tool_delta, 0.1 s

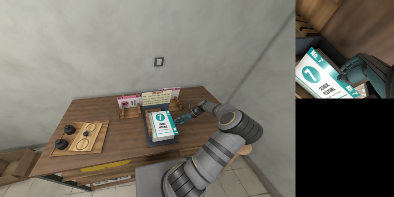R 204 605 424, -96 26 -14, 26 97 4, 12, tips 12 27 105, 17 52 105, 3 51 106. Base. Camera 696, 0 67 74, 100 0 0

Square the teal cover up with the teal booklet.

R491493503496498499499t500500500i500500500m500500500 B500500500
